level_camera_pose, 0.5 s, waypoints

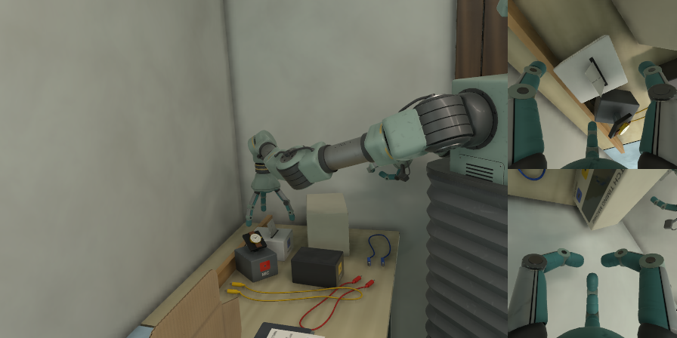R 369 371 1385, -53 57 63, -66 -74 13, 29, tips 0 -22 133, 20 11 133, -19 11 133. L 7 489 1354, 0 100 0, 94 0 -35, 142, tips 0 81 147, 70 -40 147, -70 -40 146. Base. Camera 625, -2 24 97, 100 8 0
R592593596447557563434426513029t500500500i500500500m500500500 L502622589500600500594500465142t500500500i500500500m500500500 B500500500

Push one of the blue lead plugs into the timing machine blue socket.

L502641588i500501500
